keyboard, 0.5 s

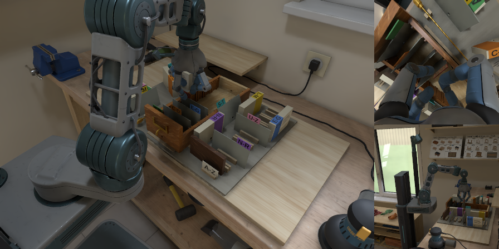R 13 472 714, 2 100 -2, 69 0 73, 22, tips 0 -21 158, 21 0 124, 0 20 157, -21 0 124. Base. Camera 604, 1 65 76, 100 -2 0

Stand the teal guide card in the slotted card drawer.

> d31 r21 s2 i1 q23 j1 x1 thumb 0 1 0
